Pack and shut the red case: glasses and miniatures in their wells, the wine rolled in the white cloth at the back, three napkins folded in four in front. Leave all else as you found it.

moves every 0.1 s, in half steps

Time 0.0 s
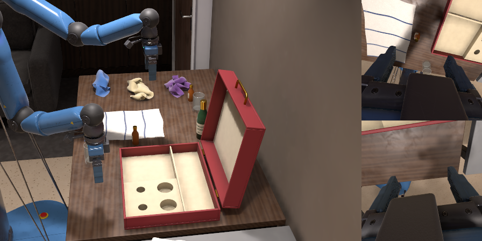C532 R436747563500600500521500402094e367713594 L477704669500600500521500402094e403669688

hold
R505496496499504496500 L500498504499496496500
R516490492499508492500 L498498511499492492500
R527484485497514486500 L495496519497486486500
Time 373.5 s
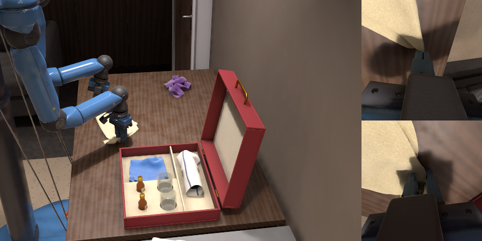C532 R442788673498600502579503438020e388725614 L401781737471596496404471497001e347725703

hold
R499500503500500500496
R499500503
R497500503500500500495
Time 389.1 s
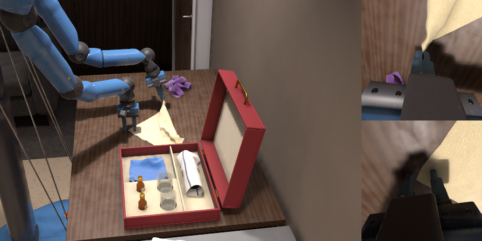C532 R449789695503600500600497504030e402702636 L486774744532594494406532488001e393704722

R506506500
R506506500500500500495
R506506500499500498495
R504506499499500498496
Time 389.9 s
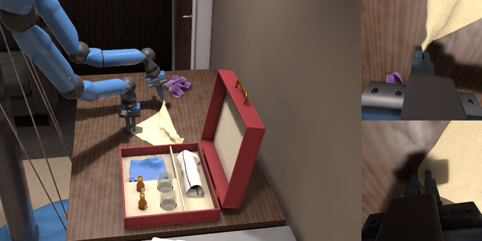C532 R451789695504600500600496504015e403701636 L486774744532594494406531488001e394704722

hold
R499506498500500500497
R502506499
R501506497499500503497
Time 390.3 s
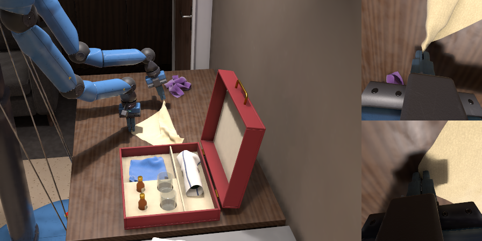C532 R451789695504600500600496504007e403701636 L486774744532594494406531488001e394704722

R501506497
R501506497
hold
R501506497
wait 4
R501506497
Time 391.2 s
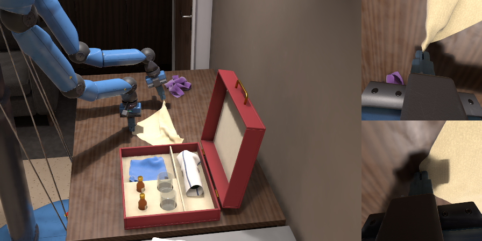C532 R452789695503600500600497504002e404701637 L486774744532594494406531488001e393704722

hold
hold
R502496493 L497494497497492503500
R504484488502498499500 L492486495495482504500
R504468483504496499500 L486478491493474503500
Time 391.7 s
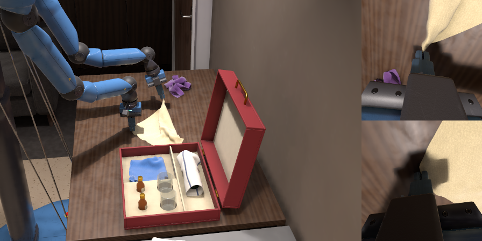C532 R452787693503600501600497505002e403702635 L485772744531595494407529479001e393705721

R501456480504496499500 L482472486489468504500
R501452480502496499500 L480470486487466505500
R503454480502496499500 L480470488487464505500
R504458481503496497500 L480474488487464505500
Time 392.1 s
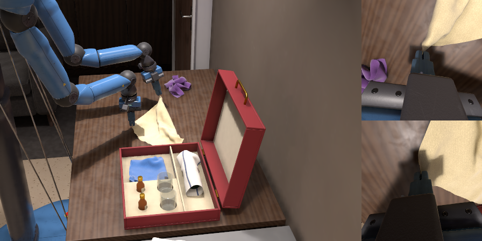C532 R453777689505600504600495508002e399705628 L481766741529595493415523452001e388706719

R504460483503496497500 L485474489489466504500
R504464483503498497500 L486474491488466502500
R504466483503498497500 L484474491486466503500
R502468482503498497500 L484474491486466503500
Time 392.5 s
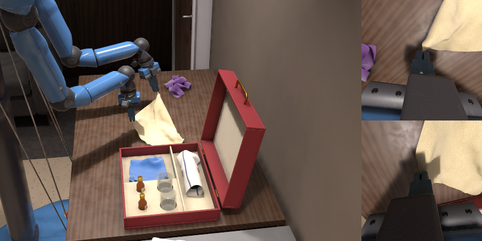C532 R454769685507600507599492510002e396707623 L478760739529595492430515430001e385708718

R502468484504498494500 L484474491486466501500
R502468484504498494500 L484474493486466501500
R503468486502498495500 L486474492488464502500
R502468484503498497500 L486476491488464502500
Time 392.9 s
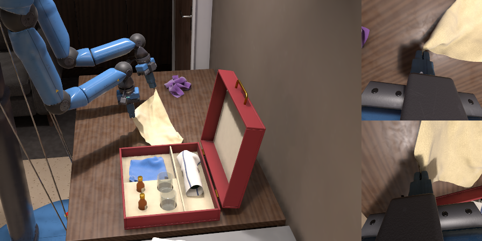C532 R454761682511599509599488511002e393709619 L474754737530595491452507413001e382708717

R504468483505498496500 L486476491486466501500
R504468483504498494500 L486474492486466501500
R502468484502498495500 L484474493486466503500
R503466486503498497500 L484474491486466503500
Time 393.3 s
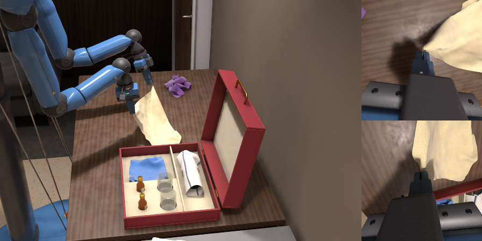C532 R455754678515598513598484512002e390710616 L471749735532594489476496403001e379709716

R502468484503498497500 L486474492487466501500
R504468483504498494500 L486474492487466501500
R504468483504500494500 L484474493486466503500
R502468484503498497500 L484474491486466503500
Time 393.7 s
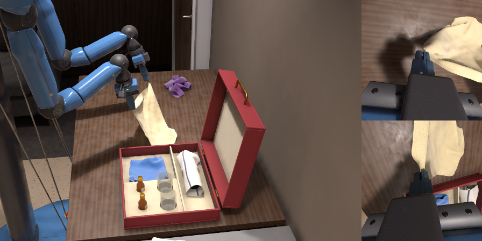C532 R456748675518597516597480513002e388710614 L468744734533594488499488401001e376710715

R502468484503498497500 L486474492486466501500
R503468486504498494500 L486476492486466501500
R503468486504498494500 L484476493488464502500
R503468486502498495500 L484474491486466503500
